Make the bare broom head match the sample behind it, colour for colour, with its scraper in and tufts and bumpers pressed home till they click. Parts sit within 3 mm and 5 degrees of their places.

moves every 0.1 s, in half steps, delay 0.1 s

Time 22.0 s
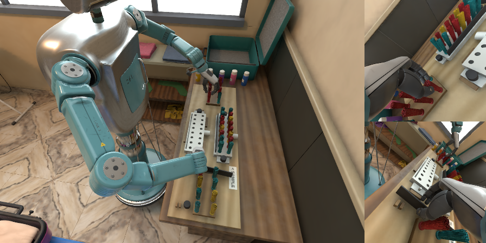C548 R514692360500600500528500596019t515530625i521564626m504564626e454612308 L539678470500600500407500537017t516469625i521437626m504438625e475625539

Rt500505500i500493500m500494500 Lt500498500i500501500m500501500
Rt500505500i500493500m500494500 Lt500491497i500504498m500502499
Rt500505500i500493500m500494500 Lt501484495i499508497m500504498
Rt500505499i500493499m500494499 Lt501481493i499512496m500506497
Rt500506500m500494500 Lt501483494
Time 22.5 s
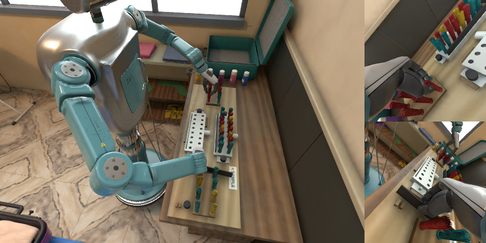C548 R514692360500600500528500596003t516537625i521554626m504555626e454612308 L539678470500600500407500537013t516467624i521439625m504439625e475625539

Rt500505498m500499499 Lt501482494i500513496m500507497
Rt501510496i499493497m500499498
Rt501515494i499490496m501497497
R500496500i499489496m501496498
R500474500m500495498e502480493
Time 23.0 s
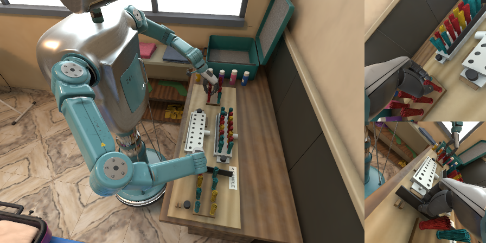C548 R514692360500600500528500596000t515539624i521553626m504554625e454612308 L539678470500600500407500537012t516467624i522440626m503440625e475625539

R501450504500502500500m500495498
R499436517500512500500t502514495
R497434530500520500500
R497450543500528500500
R497472549500532500500
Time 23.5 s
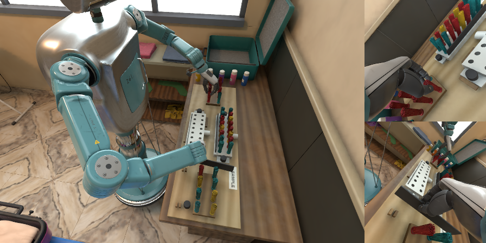C548 R514678364500600500538500592000t515539624i521552626m504554625e452603304 L539678470500600500407500537012t515467624i522440626m503440625e475625539

R496488554502534499500 L500500500
R496496556502536499500
R496500556502536499500
R496500556502536499500
R496500556501536497500e515534521
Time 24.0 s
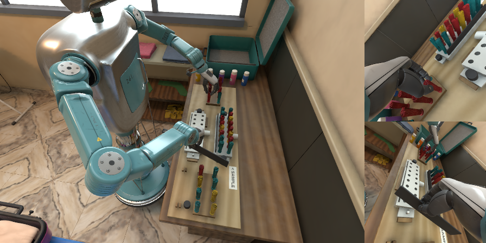C548 R513676377501600500563500578000t515539624i521552626m504554625e455604306 L539678470500600500407500537012t515467624i522440626m503440625e475625539

R498500553501536497500
R498500553501536497500
R498500553501536497500
R498498553501536497500
R498498555502536499500
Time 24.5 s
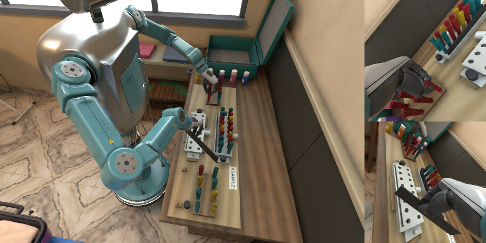C548 R512676393503600501587497550000t515539624i521552626m504554625e460618316 L539678470500600501407500537012t515467624i522440626m503440625e475625539

R496500556500536500500
R496502554499536498500
R496500554499536498500e528536569
R496500554499536498500
R496500556499534498500
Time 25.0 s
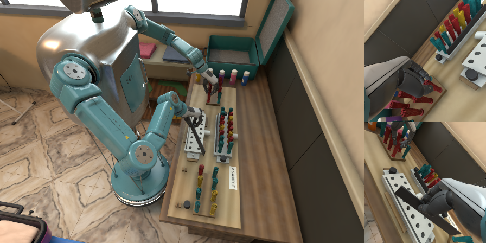C548 R511676407503600500598497521000t515539624i521552626m504554625e466627330 L539678470500600501407500537012t515467624i522440626m503440625e475625539

R498500555501534497500
R496502554501534497500
R495504552499534498500
R497518537500524500500e504516560
R500534519500512500500e497512530
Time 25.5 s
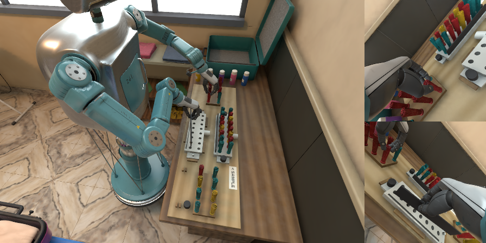C548 R510676421505600500599495488000t515539624i521552626m504554625e470636352 L539678469500600501407500537012t515467624i522440626m503440625e475625539

R500534506e493510513
R501524502e495506504
R500514500
R498506501500500500500
hold
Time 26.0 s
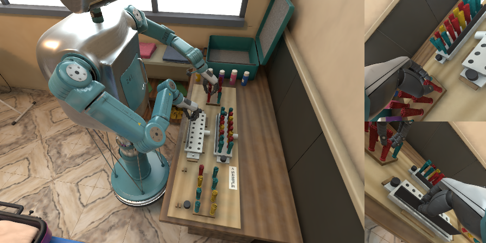C548 R510683424505600499598495483000t515539624i521552626m504554625e469638356 L539678470500600500407500537012t515467624i522440626m503440625e475625539

R500500500
Lt502482494i498513495m501506498
hold
hold
R500506500492506496500
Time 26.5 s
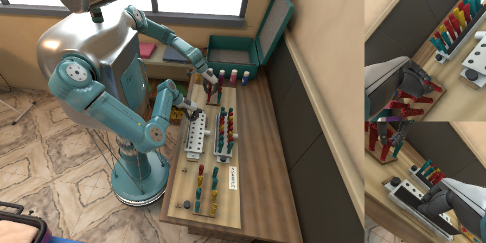C548 R510683424505600499598495483000t515539624i521552626m504554625e469638356 L539678470500600500407500537013t516467624i521440625m504440625e475625539

R499510503486510494500
R499506504490508495500
R501502502
Rt503515495m500496498
hold
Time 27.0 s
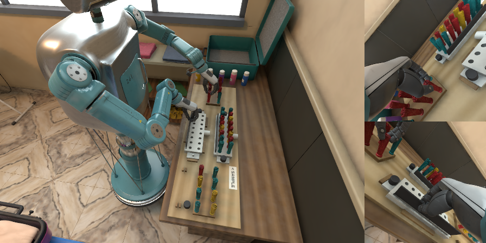C548 R510685424508599493597491478000t515539624i521552626m504554625e469639360 L539678469500600501407500537013t516467624i521440625m504440625e475625539

hold
hold
hold
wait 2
R500500500498498501500
R499500498498496501500
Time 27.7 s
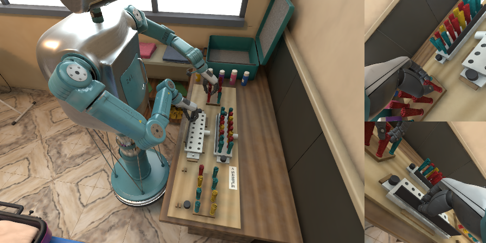C548 R510685424508599492597491479000t516539624i521552626m504554625e469639360 L539678470500600500407500537013t516467624i521440625m504440625e475625539

hold
hold
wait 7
R499502503
R499504503502500499500
R499506503
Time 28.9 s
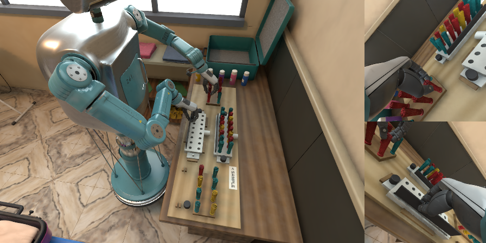C548 R510685424508599493598491480000t516539624i521552626m504554625e469639360 L539678470500600500407500537013t516467624i521440625m504440625e475625539

R500510500
R500512500
R500512500502500499500
hold
hold
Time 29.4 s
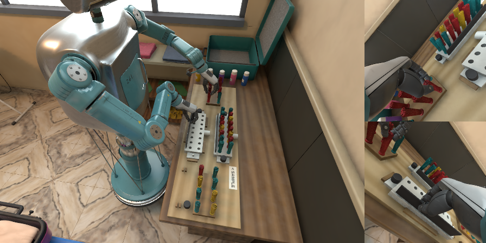C548 R510688424508599494598491480000t516539624i521552626m504554625e468640360 L539678470500600500407500537013t516467624i521440625m504440625e475625539

hold
R500508500504500499500
R499514498
R499514498504500499500
R500510500
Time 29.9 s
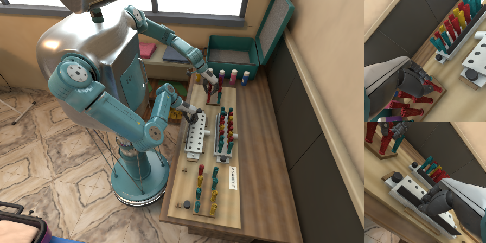C548 R510690424509600496597490480000t516539624i521552626m504554625e467640359 L539678469500600500407500537013t516467624i521440625m504440625e475625539

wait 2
Rt502511497i500492497m500497499
Rt501504499i500497499m500499500
Rt500499500i500501500m500501500
R500502500t500499500i499501500m500501500
Rt500498500i499502500m500502500
R500500500t500498500i500502500m500503500
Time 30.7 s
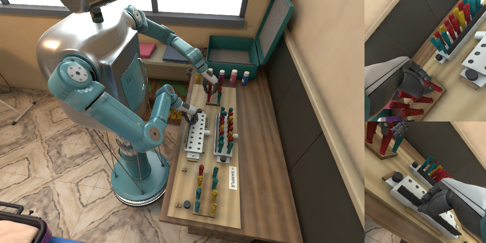C548 R510690424509600497597490480003t515537625i521554626m504555626e466641359 L539678470500600500407500537013t516467624i521440625m504440625e475625539

R499496498t500495500i500508500m500506500
R499490498t500490500i500513500m500510500 L500496500
R501470497500498500500t500486500i500516499m500514500 L500474500
R500452494500496500500t500484500i500515499m500515500e517482486 L499450498
R499450469501486502500t500490500e516474451 L493434483
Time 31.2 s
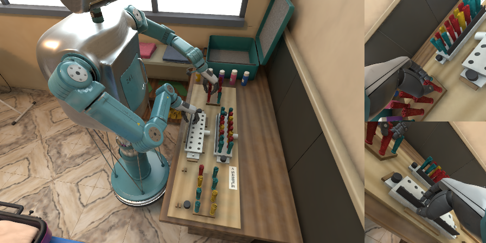C548 R510686424509600497598490481030t515525625i521569626m504569626e468639357 L539674469500600500407500537013t516467624i521440625m504440625e476624539

R497458442499474503500e505468417 L487428464e528488489
R494464428499468503500e496462399 L475446434t501482494m501507497
R494468427499466503500 L466468412
R496476426499466503500 L462484405
R495482424499464503500 L461490403
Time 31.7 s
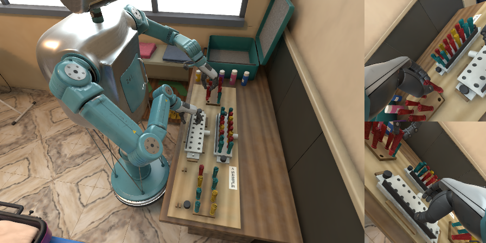C548 R509675407508600498599492507044t515517625i521576625m504577626e466628331 L533661454500600500407500537013t516467624i521440625m505440625e485628528

R495488424499464503500 L461496401
R495490424499466503500e456438411 L461500401
R495490424499466503500 L461504403
R495492424499464504500 L461506403e517520407
R495492422501464504500 L459506402e514516405
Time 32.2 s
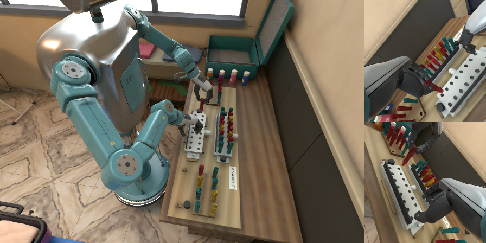C548 R507672387507600499592494539044t515517625i521576625m504577626e453612308 L522660428500600501407500537013t516467624i521440625m505440625e491636503

R495490422501464502500 L459504402
R495490424499464503500 L461504403
R495492424499464503500 L463510409
R495492424499466503500 L474526437
R495492424499466503500 L486538469
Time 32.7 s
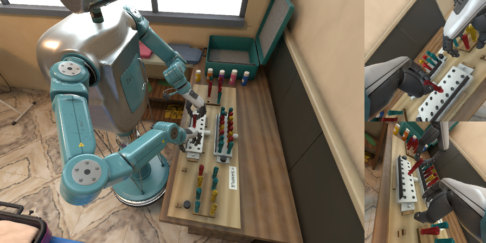C548 R506670366505600500574496567044t515517625i521576625m504577626e440597297 L512663402500600501407500537013t516467624i521440625m505440625e490639479

R496490426499464503500 L495536491
R496490426499464503500 L500524500
R495494424499464504500 L501514502
R493498425499462504500 L500508500
R494508428499462503500
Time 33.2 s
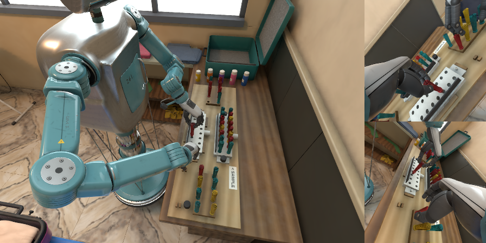C548 R504668345502600500549498587044t515517625i521576625m504577626e434593295 L511670400500600501407500537013t516467624i521440625m505440625e488641480

R494522428499464503500
R496530428499466503500e519510507
R497536430499466503500e528512510
R497552436498468501500e534522515
R494568447498474501500
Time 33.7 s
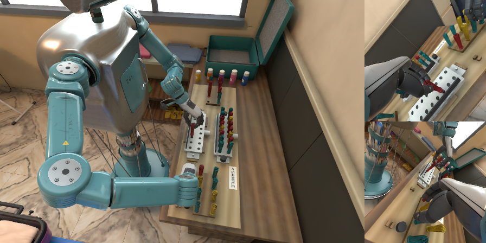C548 R503675325500600501518499598044t515517625i521576625m504577626e440597297 L511670400500600500407500537013t516467624i521440625m505440625e488641480

R497564465498484501500
R498552482498492501500
R500536492498496501500
R501522496
R501510497
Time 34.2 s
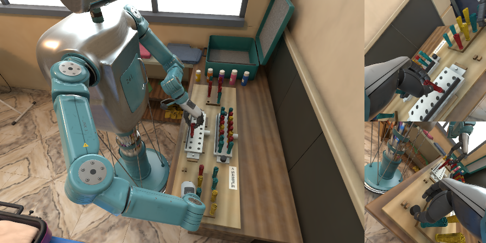C548 R502689319500600500507500600044t515517625i521576625m504577626e446604301 L511670400500600500407500537013t516467624i521440625m505440625e488641480

R500504500
hold
hold
hold
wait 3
R499518498t500508500i500495500m500494500 L502504499
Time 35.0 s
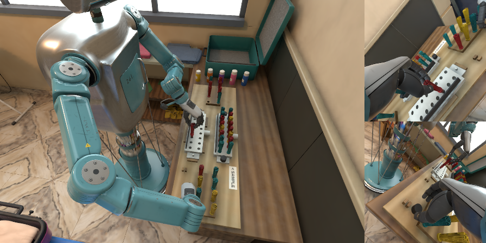C548 R502690318500600500507500600044t515517625i521576625m504577626e446604301 L511670400500600500407500537013t516467624i521440625m505440625e488641480

R497536497 L503508501
R497534499499498498500t500507499i500495500m500494499 L501510502
R500520500t500506499i500495500m500494499 L500512500
R502508499i500496500m500495500 L500516500
Rt500503500i500495500m500496500 L500518500e500500506
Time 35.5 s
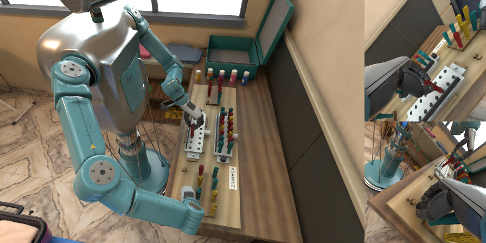C548 R502696318500600500506500600026t515527624i521568625m504567625e447608303 L511673400500600500407500537013t516467624i521440625m505440625e487642480

Rt500500501i500495500m500496500 L500512500
Rt500498500i500495500m500501500 L500504500
Ri500495500
Rt500506498i500498499m501498499
Rt501516496i500494497m501494498 L500502500t501487496i500510497m500505498
